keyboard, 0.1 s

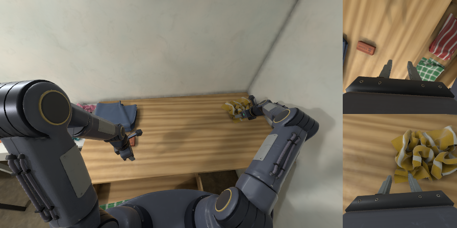R 486 726 607, -17 87 47, 94 0 34, 45. L -210 671 294, 8 100 4, 44 0 -90, 42. Base. Head -6 49. Camera 1596, 0 76 65, 100 0 0

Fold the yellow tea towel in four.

R> d1 f3 s3
